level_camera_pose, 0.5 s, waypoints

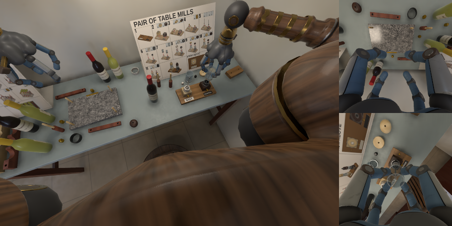R 246 571 508, 0 100 -1, 4 -1 -100, 46, tips 0 -32 178, 33 0 178, 1 34 179, -33 1 178. L -523 433 357, 0 100 0, -42 0 -91, 76, tips 0 48 179, 48 0 179, 0 -48 179, -48 0 179. Base. Camera 1622, 0 92 38, 100 0 0
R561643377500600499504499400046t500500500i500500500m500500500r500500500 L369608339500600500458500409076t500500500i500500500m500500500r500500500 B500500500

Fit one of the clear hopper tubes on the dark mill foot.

R561646377500600500504500400031t500508497i488501495m501489496r511500495 L369608339500600500458501409077
